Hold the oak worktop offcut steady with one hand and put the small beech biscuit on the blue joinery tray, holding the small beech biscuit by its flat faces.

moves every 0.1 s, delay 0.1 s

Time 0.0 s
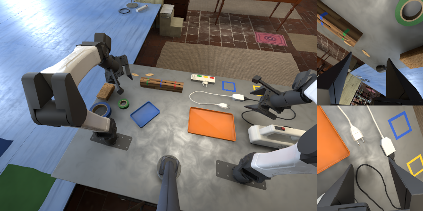C557 R611632347487590541546469583075 L459632374522589539406530485075

hold
R496499502501496499500 L501500501498498499500
R489498506501489499500 L502499501496496497500
R480495510503478496500 L505497503493493494500
R470492516506467494500 L509495506490490492500
R463488520509459491500 L512492510488487489500
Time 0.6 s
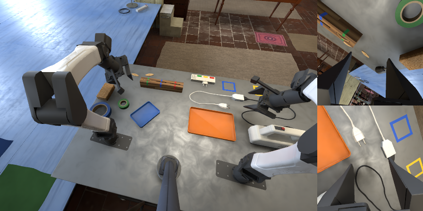C557 R609632347486590540539468586075 L459633374522590537406530482075

R458485522511455490500 L514491512488485488500
R455485523513452489500 L516492512487484488500
R453487525514451489500 L518492510486484488500
R452490525515451488500 L519492510485484488500
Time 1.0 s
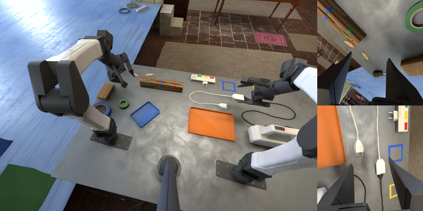C557 R598629354479588542501458591075 L462632377526591531412535469075

R452492525516451488500 L521492510485484488500
R452493525517451488500 L521492511485484488500
R452492526518452489500 L521493511485484489500
R451492528519452489500 L521494511485484489500
